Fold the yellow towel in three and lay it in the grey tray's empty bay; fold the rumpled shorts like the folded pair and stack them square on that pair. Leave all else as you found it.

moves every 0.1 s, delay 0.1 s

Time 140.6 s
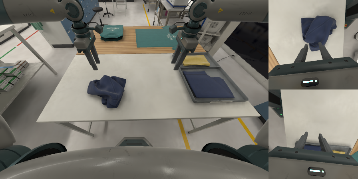C555 R562592358500600500500500600051e631517309 L444592357501600500498500400054e372519311 E500554

L507501484500513500505
L510502479500517500500
L513503476500521500505
L514504474500523500500
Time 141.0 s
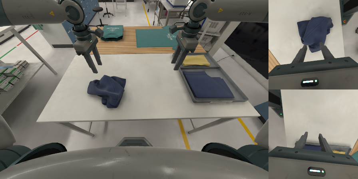C555 R562592358500600500500500600051e631517309 L447593352500600500483500401064e372519311 E500554

L514506474500524500505
L513507475500525500500e504502504
L513507475500525500505
L512507476500525500500
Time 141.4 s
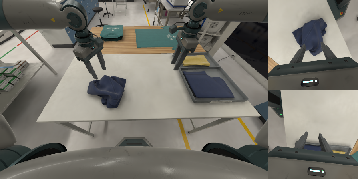C555 R562592358500600500500500600051e631517309 L452595343500600501453501412074e373520312 E500554

L512508477499525500505
L512509479499524500500
L512510480500524500506
L511511481500524500500
